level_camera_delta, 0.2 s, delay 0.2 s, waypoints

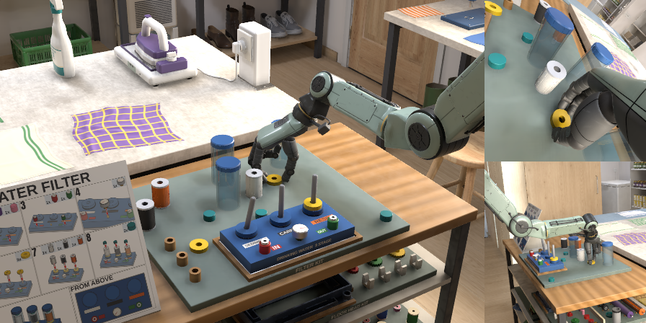R 84 890 1501, 0 100 0, -100 0 6, 35, tips 19 28 149, 31 82 150, 8 81 150, -13 48 80. Base. Camera 927, 0 49 87, 100 0 0

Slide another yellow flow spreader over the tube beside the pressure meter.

R500501500500499500483t501511497i499496498m500495498r500500496 B500500500
